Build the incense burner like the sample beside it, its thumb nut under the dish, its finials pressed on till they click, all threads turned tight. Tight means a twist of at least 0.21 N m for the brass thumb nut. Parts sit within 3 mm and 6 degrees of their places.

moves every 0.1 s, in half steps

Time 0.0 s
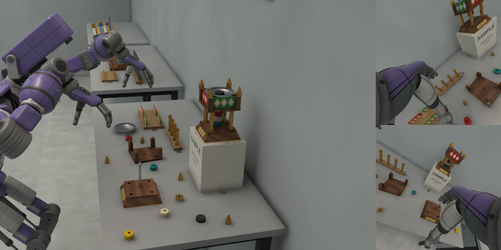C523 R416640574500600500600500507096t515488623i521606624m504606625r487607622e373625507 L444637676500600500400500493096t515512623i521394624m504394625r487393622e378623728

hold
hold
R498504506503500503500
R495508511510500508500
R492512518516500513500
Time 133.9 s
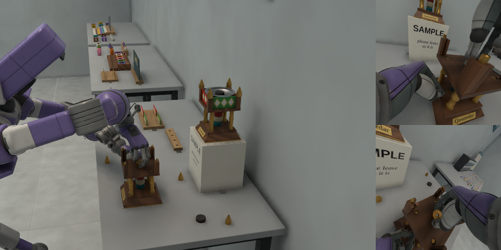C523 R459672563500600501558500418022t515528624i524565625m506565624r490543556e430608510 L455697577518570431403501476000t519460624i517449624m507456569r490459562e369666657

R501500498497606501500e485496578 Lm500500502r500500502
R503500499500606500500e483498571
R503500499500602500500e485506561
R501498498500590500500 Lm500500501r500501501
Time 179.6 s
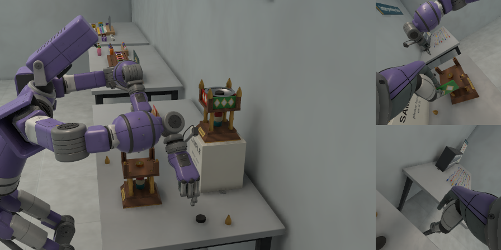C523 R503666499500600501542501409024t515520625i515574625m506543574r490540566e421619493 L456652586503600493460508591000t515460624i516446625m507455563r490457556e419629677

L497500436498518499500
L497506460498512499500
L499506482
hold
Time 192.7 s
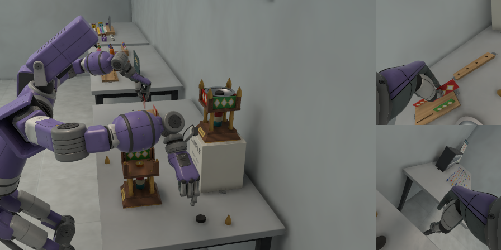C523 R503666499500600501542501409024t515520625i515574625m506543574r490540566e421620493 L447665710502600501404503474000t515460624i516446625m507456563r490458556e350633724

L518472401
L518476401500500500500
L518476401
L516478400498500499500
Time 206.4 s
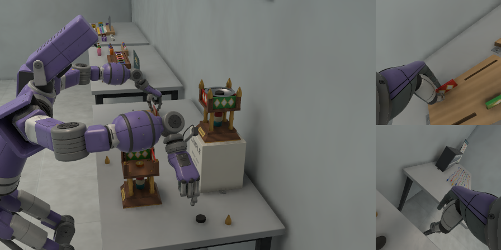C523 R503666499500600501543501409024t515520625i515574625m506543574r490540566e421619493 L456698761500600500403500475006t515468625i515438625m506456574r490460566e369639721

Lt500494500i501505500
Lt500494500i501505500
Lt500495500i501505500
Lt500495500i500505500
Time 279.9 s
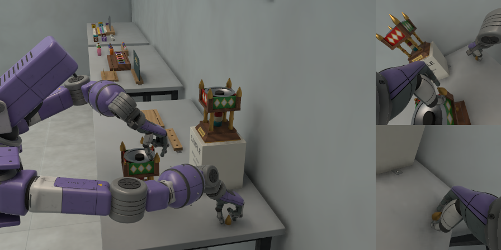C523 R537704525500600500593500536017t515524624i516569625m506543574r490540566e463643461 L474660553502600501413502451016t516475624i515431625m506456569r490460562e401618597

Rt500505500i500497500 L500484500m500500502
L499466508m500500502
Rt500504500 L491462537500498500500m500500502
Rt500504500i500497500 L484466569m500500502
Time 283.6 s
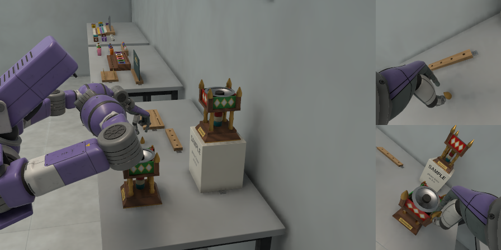C523 R448655547500600500593500536005t515534624i516563625m507545563r490542556e459610470 L448693674500600500420500440017t515475624i515431625m507456574r490460566e367638619

R500504500501500498500
R498508499500500496500
R496510498500500496500
R496510498502500496500
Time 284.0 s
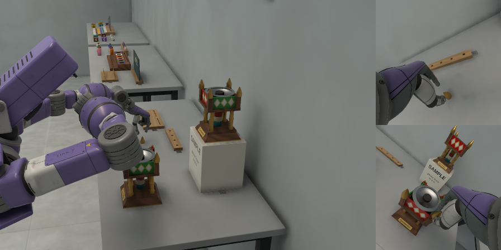C523 R448657546502600501593497536005t515534624i516563625m507545563r490542556e459611470 L448693674500600500420500440017t515475624i515431625m507456574r490460566e367638619

R499510497
R501508498
R500510500498500499500
R499510502
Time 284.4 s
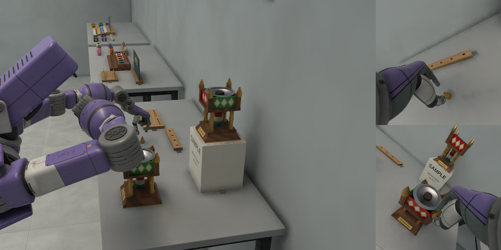C523 R448659546503600500593497536005t515534624i516563625m507545563r490542556e460612470 L448693674500600500420500440017t515475624i515431625m507456574r490460566e367638619

R500510500
R500510500
hold
hold
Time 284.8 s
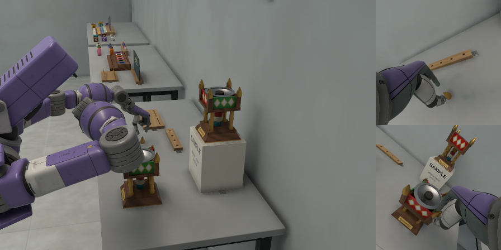C523 R448661546503600500593497536005t515534624i516563625m507545563r490542556e460613471 L448693674500600500420500440017t515475624i515431625m507456574r490460566e367638619

Rt503517494r500501500
hold
Rt504524491i503476490
Rt505531486i505469485
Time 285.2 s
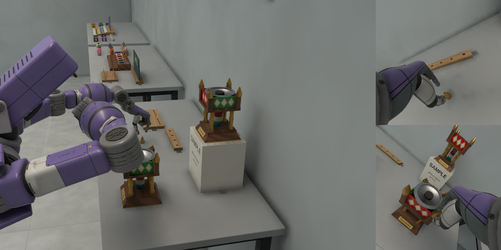C523 R448661546503600500593497536004t516535624i515563625m507545563r490543556e460613471 L448693674500600500420500440017t515475624i515431625m507456574r490460566e367638619

R500500500t504532485i506468485
Ri506468484
R500502500
R500504500t505532484
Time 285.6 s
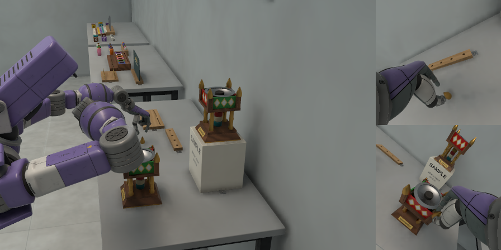C523 R448661546503600500593497536004t515535624i517563625m507545563r490543556e460613471 L448693674500600500420500440017t515475624i515431625m507456574r490460566e367638619

R500506500
R500510500
R500514500
R500518500
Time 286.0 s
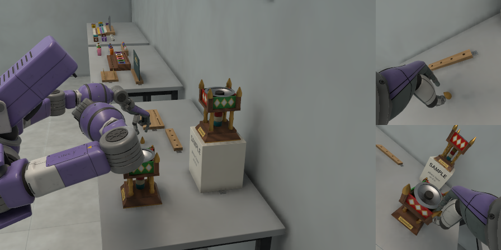C523 R448662546504600501593496536004t516535623i517563625m507545563r490543556e460613471 L448693674500600500420500440017t515475624i515431625m507456574r490460566e367638619

R500522500
R500526500
R500528500t504533484i505468485
R500534500
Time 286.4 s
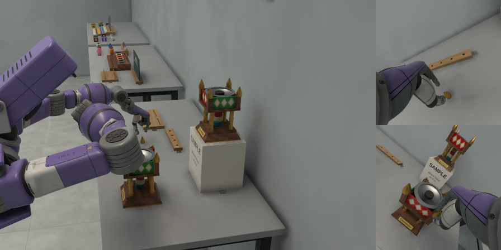C523 R448662546504600502593495536003t515535623i516563624m507545563r490543556e460614471 L448692674500600500420500440017t515475624i515431625m507456574r490460566e368638619

R500538500
R502502501500500500500
R502500501498500504500
R502504501
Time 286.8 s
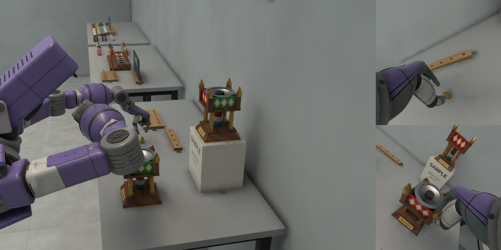C523 R448662546504600501593496536004t514535623i515563625m507545563r490543556e460614471 L448693674500600500420500440017t515475624i515431625m507456574r490460566e368639619

hold
hold
R502504501498500499500
hold
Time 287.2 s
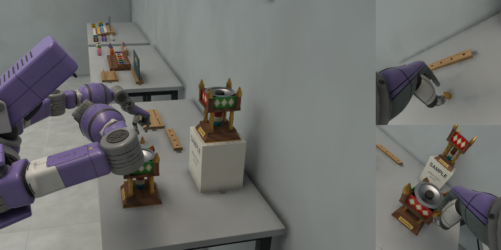C523 R448662546504600501593496536004t514535623i515563625m507545563r490543556e460614471 L448693674500600500420500440017t515475624i515431625m507456574r490460566e367638619

R500502500
R501498498499500502500
R500496500
R500494500
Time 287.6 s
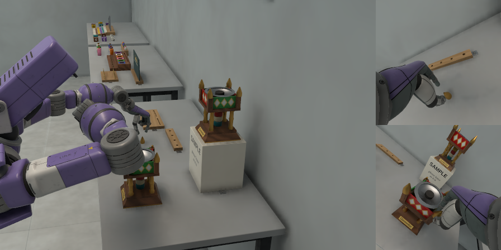C523 R448662546503600500593497536004t514535623i515563625m507545563r490543556e460614471 L448693674500600500420500440017t515475624i515431625m507456574r490460566e367638619

hold
hold
R500500500
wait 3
R500496500t503526489i504475490 L500514500
Rt501509497i501491497 L500528500
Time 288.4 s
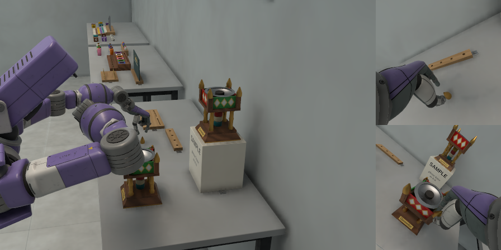C523 R448662546503600501593497536004t514535623i516563625m507545563r490543556e460614471 L448693674500600500420500440017t515475624i515431625m507456574r490460566e368639618

R500496500t500499500i499500500 L500538500
Rt500499500i500501500 L498540499
R500494500t500499500i500502500 L500536500
Rt500499500i500502500 L500528500
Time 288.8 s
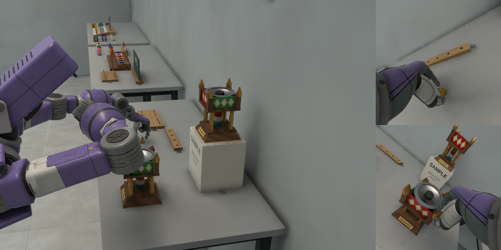C523 R448662546503600501593497536008t514532624i515565625m507545563r490543556e460614471 L448701674500600500420500440017t515475624i515431625m507456574r490460566e369643618

Rt500494500i500505500m500500502r500499501 L500516500
Rt501492500m500499506r500498505
Rt501494500i500502500m500500506r500497507
Ri500499500m500500506r500498506
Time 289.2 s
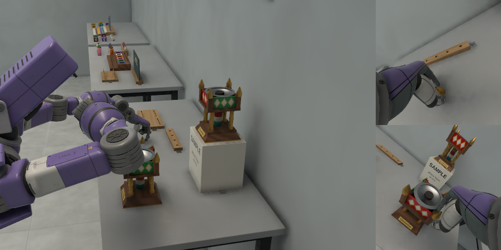C523 R448661546503600501593497536017t515525624i515570625m507544568r490541561e460614471 L448704674500600500420500440017t515475624i515431625m507456574r490460566e369644618

R498498499i500499500m500500505r500499505 Lt500498500i500502500
R498486499m500499504 Lt500496500i500504500
R502472496m499500502
R505456483m499500501 Lt500497500i500504500
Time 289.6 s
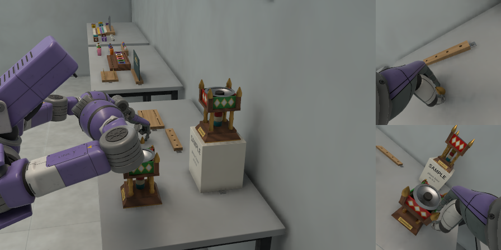C523 R448659546503600501593497536017t515524624i515569625m507543573r490540565e460612470 L448704674500600500420500440013t515473624i515433625m507456574r490460566e369644618

R509446463 Lt500497500i500504500
R512454440m500500501 Lt500497500i500504500
R515464422r500500501e502486418 Lt500497500i500502500
R518478412e501496405 Li500504499
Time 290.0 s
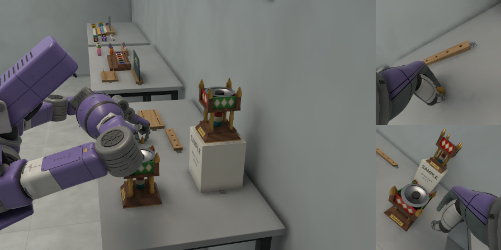C523 R450648534503600501593497536017t515524624i515569625m506543574r490540566e460608457 L448704674500600500420500440009t515470624i515436626m507456574r490460566e369644618

R519486413e496504405 L502498496t501492498i502510497m500501497r500500498
R519494419 L503488488t502485495i503516494m500500497r500500497
R515500428 L505474478t502483494i503516494m500500497r500500497
R510502446 L510458456500502500500t502483494i503516494m500500497r500500497
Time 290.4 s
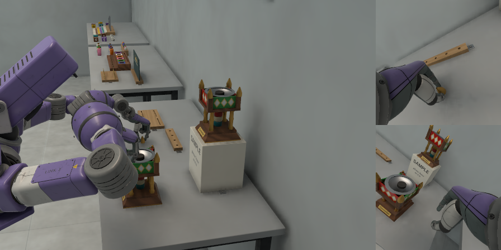C523 R454646516503600501593496536017t515524624i515569625m506543574r490540566e459611437 L449701672500600500420500440006t515469624i516439625m507456571r490460563e367642618

R507500468 L515448435500504500500i502515495m500500497r500500497
R504500486 L518446421t502482494i502517494m500500497r500500497e473468508
L519446413500504500500m500500497r500499497
L520446411t502482494i503518494m500500497r500499497
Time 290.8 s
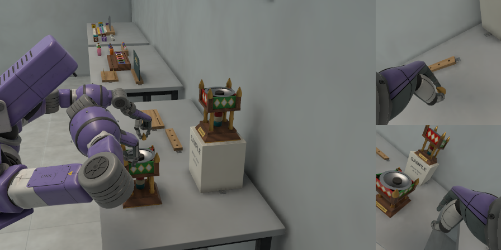C523 R455646511503600501593497536017t515524624i515569625m506543574r490540566e458612432 L452689655500600501418501443006t515468624i516439625m507456568r490460559e360636620

L520448411498504499500m500500497
R500500500 L522448407498504499500m500500497r500499498
L522450407497504501500
L522452407499504502500m500499498r500499499e519476497
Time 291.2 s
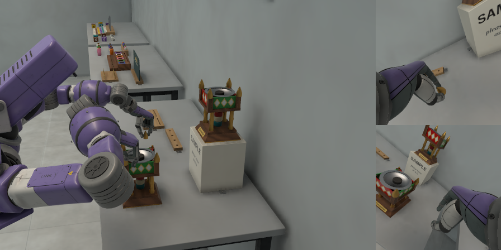C523 R455647511503600501593497536017t515524624i515569625m506543574r490540566e458612432 L457678635500600500417500445006t515468624i516439625m507456564r490458556e360633620

L522452407499504502500e524476495
L521452409500504500500e529480493
L522452405498504499500e534474491
L520456406497504501500
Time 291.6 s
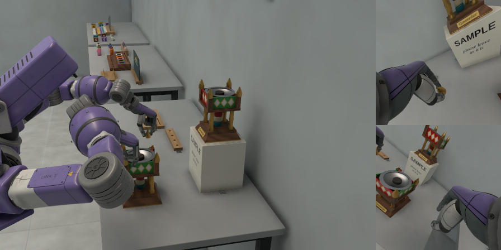C523 R455646511503600501593497536017t515524624i515569625m506543574r490540566e458612432 L461668615500600500415500447007t515468624i516439625m507455563r490458556e367627619

L522456407499504502500
L522458407500504500500t502483494i502515494r500499500
L520462406500504500500t502485495i501513495
L520464406500504500500t502487496i501511496e549474475
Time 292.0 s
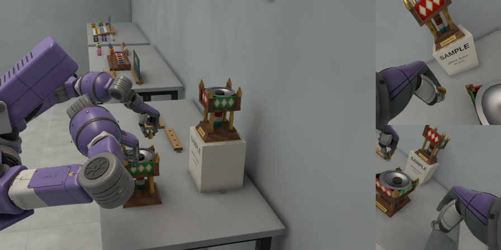C523 R455647511503600500593497536017t515524624i515569625m506543574r490540566e458612432 L465659594500600500414500450007t515468624i515439625m507455563r490457556e377623615

L520472415500504500500t502489497i502510497e548474473
L515486439t501491498i501508498e535480478
L509498463497502501500t501492498i501507498e523494486
L503502482
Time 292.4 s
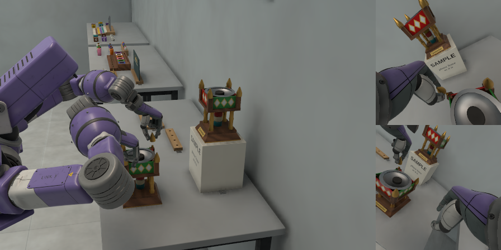C523 R455647511503600500593497536017t515524624i515569625m506543574r490540566e458612432 L469655580500600500413500451007t516469624i515438625m507455563r490457556e385619610

hold
L500500500
hold
L500500500
L500504500
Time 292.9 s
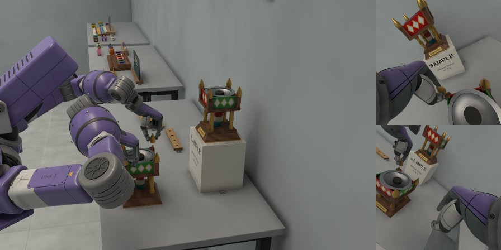C523 R455647511503600501593497536017t515524624i515569625m506543574r490540566e458612432 L469655579500600499413500451007t516469624i515438625m507455563r490457556e385619610

L499510502
L498512504
L499512502
L499508502498500499500
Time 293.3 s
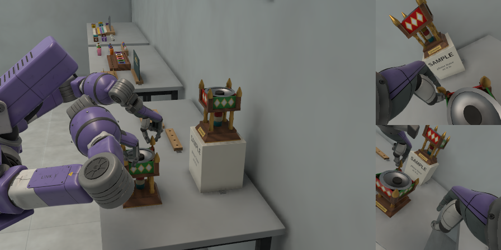C523 R455647511503600501593497536017t515524624i515569625m506543574r490540566e458612432 L469658580500600499413499452007t516469624i515438625m507455563r490457556e385620610

L500506500
L500508500
L500510500
L500512500
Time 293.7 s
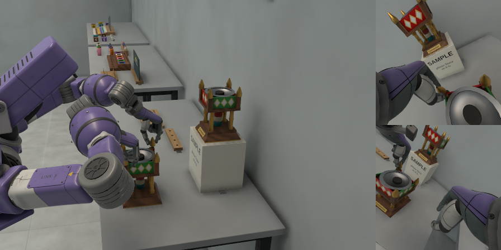C523 R455647511503600501593497536017t515524624i515569625m506543574r490540566e458612432 L469659580500600498413500451007t516469624i515438625m507455563r490457556e384621611

L500510500
L500506500
hold
hold
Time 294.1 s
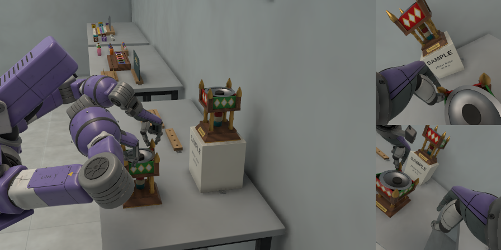C523 R455647511503600501593497536017t515524624i515569625m506543574r490540566e458612432 L468661580500600498413499451007t516469624i515438625m507455563r490457556e384622611

Lt501488496i502512496
Lt501485495i502515495
Lt501484495
L500500500
L500502500
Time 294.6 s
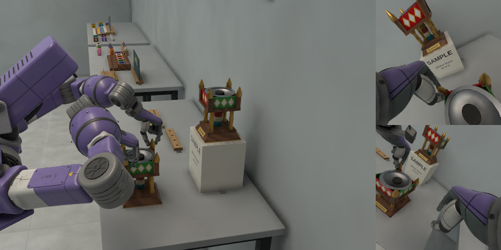C523 R455647511503600501593497536017t515524624i515569625m506543574r490540566e458612432 L468661580500600498413499452007t515468624i515439625m507455563r490457556e384622611

L500504500i503515495
L500508500
L500510500
L500514500t502481493i502519493
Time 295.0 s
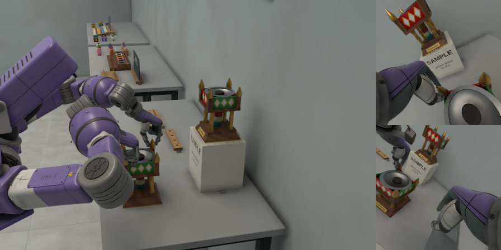C523 R455646511503600501593497536017t515524624i515569625m506543574r490540566e458612432 L468661580501600498413500451006t515468624i516439625m507455563r490457556e384622611

L500518500t503477492i503522491
L500522500t504474490i505525489
L500526500t505471488i506528487
L500528500t505468485i506530485
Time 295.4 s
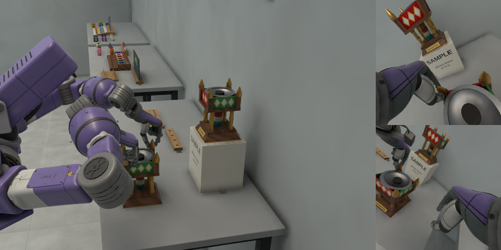C523 R455646511503600501593497536017t515524624i515569625m506543574r490540566e458612432 L468662580501600499413501451005t514468624i516440624m507455563r490457556e384623611

L501530498t506466484i506531484
L501532498t505468485i507532484
L503536499
L503542499
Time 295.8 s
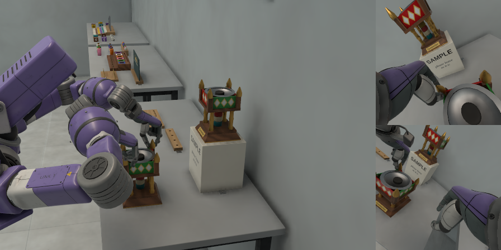C523 R454646511503600501593497536017t515524624i515569625m506543574r490540566e458612432 L468663580502600498413501451004t514466623i516440625m507455563r490457556e384624611

L504502500501500503500
hold
hold
Lt506466484i506530484
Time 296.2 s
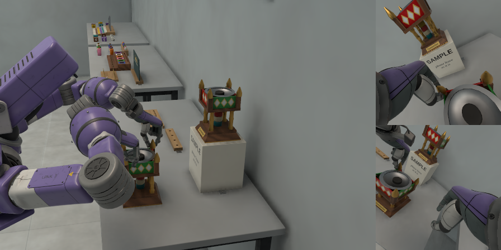C523 R455647511503600500593497536017t515524624i515569625m506543574r490540566e458612432 L469663580500600499413500451004t513467623i516441624m507455563r490457556e384624611

hold
hold
L500500494
L500496494499500502500
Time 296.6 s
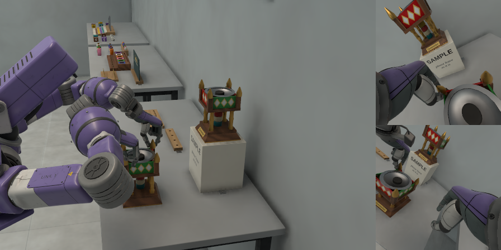C523 R455646511503600501593497536017t515524624i515569625m506543574r490540566e458612432 L469663580501600499413500451004t513467623i516441625m507455563r490457556e384623611

L500494496
L500494496
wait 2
L498500499500500500500
hold
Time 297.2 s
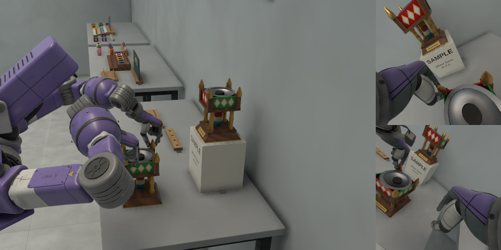C523 R455647511503600501593497536017t515524624i515569625m506543574r490540566e458612432 L468663580500600499413500451004t513466623i516441625m507455563r490457556e384623611

L501498498
L501498498t507468484
L500500500
hold
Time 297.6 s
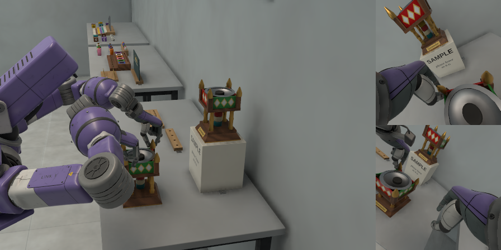C523 R455647511503600501593497536017t515524624i515569625m506543574r490540566e458612432 L468663581500600499413499451004t514466623i516441625m507455563r490457556e384623611

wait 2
L502496496t505476491i504522491
L500494494500502500500t501493498i501507498
L500494494t500501500i500499500
hold
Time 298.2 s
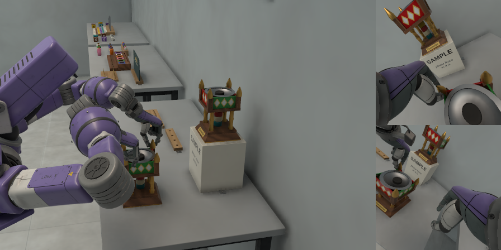C523 R455647511503600500593497536017t515524624i515569625m506543574r490540566e458612432 L468662580500600499413499451006t513468623i515439625m507455563r490457556e384623611

L502494496t501501500i501499500
L498496499t501502500i501499500
L489494506t501507500i500495500m500500502r500501502
L474492515i499494499m500501506r500501505
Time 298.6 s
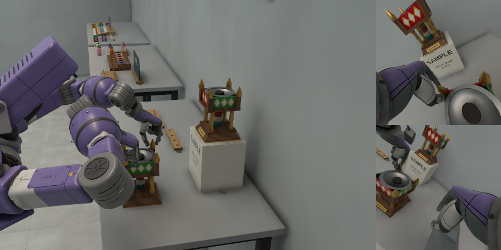C523 R455647511503600501593497536017t515524624i515569625m506543574r490540566e458612432 L468661580500600499413500452011t514471623i516435625m507455563r490457556e384623611

L456486527t501505501i499494500r500501505
L441482538i500498500m499500506r500501505
L430478542m499500506r500501505
L422476545i500501500m500500502r500501504
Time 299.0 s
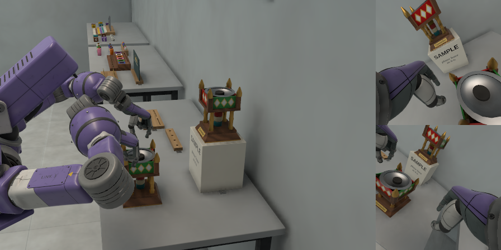C523 R455647511503600501593497536017t515524624i515569625m506543574r490540566e458612432 L455657588500600499413500452018t515476624i516430625m506456571r490459563e371623617

L422474547m500500502r500501503e413494520
L422476547m500500502
L429478540m500500502
L437480536
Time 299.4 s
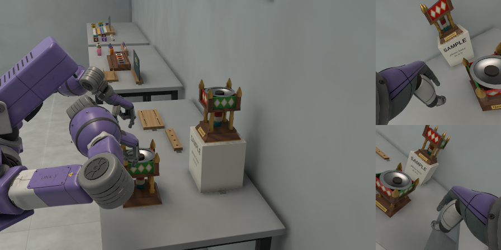C523 R455647511503600501593497536017t515524624i515569625m506543574r490540566e458612432 L439652597501600499413500451018t515476624i515430625m506456574r490460566e352623621

L455486529
L471490518
L486496507
hold
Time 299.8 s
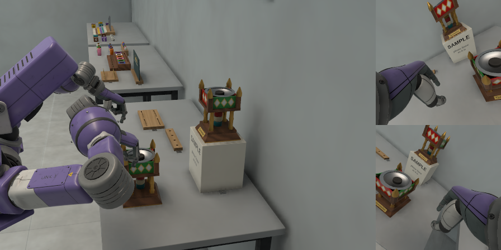C523 R455647511503600501593497536017t515524624i515569625m506543574r490540566e458612432 L431650602500600499413500452018t515476624i515430625m506456574r490460566e345624621

hold
hold
hold
hold
